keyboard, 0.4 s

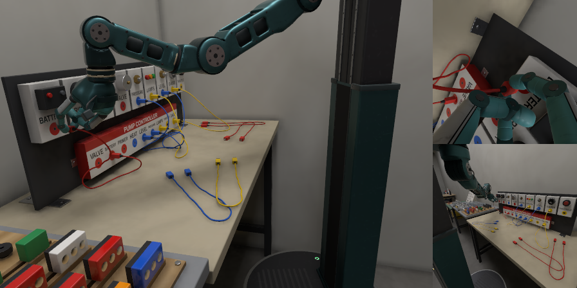R -357 170 718, -68 71 21, -68 -71 20, 23, tips 0 27 114, 14 8 151, -14 8 151. Base. Camera 372, -1 30 95, 100 5 0

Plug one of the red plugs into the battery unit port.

> a8 w2 x15
